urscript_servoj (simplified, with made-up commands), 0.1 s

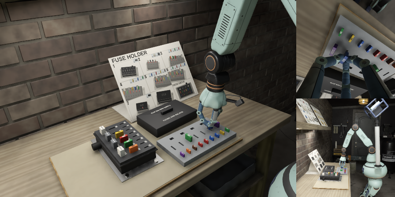R joints 0 27 129 4 12 -99, 392 2 60, 10 1 -99, -10 100 0, 3, tips 0 -13 145, 3 6 145, -7 5 145. Torso joints 306. Base. Camera -175 546 555, 80 -41 -44, -48 -87 -6
servoj([0.0036, 0.4790, 2.2462, 0.0637, 0.2143, -1.7345])
rq_move(250)
set_thumb([0.000, -0.013, 0.145])
set_index([0.003, 0.006, 0.145])
set_middle([-0.007, 0.005, 0.145])
set_torso([0.306])
set_base([0.000, 0.000, 0.0000])

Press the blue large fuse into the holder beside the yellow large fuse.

servoj([-0.0212, 0.4123, 2.2387, 0.0242, 0.2824, -1.7153])
rq_move(198)
set_thumb([0.000, 0.014, 0.127])
set_index([-0.027, -0.015, 0.113])
set_middle([0.024, -0.014, 0.115])
